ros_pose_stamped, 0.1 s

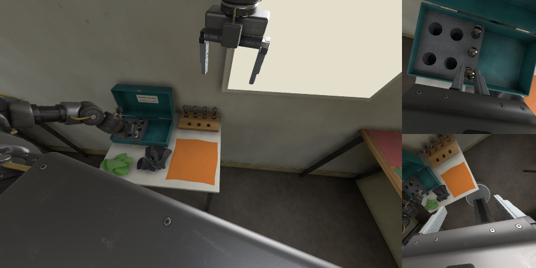R 450 75 533, 0 0 -100, 0 -100 0, 110. L 437 539 81, 41 10 -91, 25 -97 0, 21. Base. Head 20 55. Camera 118 25 742, 54 20 -82, 34 -94 0
right_pose: {position: {x: 0.4504, y: 0.0749, z: 0.5335}, orientation: {x: 1.000, y: 0.000, z: 0.000, w: 0.000}}
right_gripper: {position: 0.1100}
left_pose: {position: {x: 0.4374, y: 0.5388, z: 0.0806}, orientation: {x: -0.969, y: -0.123, z: -0.214, w: 0.026}}
left_gripper: {position: 0.0210}
base: {forward: 0.0000, left: 0.0000, turn_left: 0.000}
head: {pan: 0.348, tilt: 0.959}

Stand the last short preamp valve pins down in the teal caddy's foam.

right_pose: {position: {x: 0.4505, y: 0.0748, z: 0.5335}, orientation: {x: 1.000, y: 0.000, z: 0.000, w: 0.000}}
left_pose: {position: {x: 0.4378, y: 0.5381, z: 0.0693}, orientation: {x: -0.969, y: -0.123, z: -0.214, w: 0.026}}
left_gripper: {position: 0.0190}
base: {forward: -0.0002, left: 0.0000, turn_left: 0.000}
head: {pan: 0.350, tilt: 0.958}
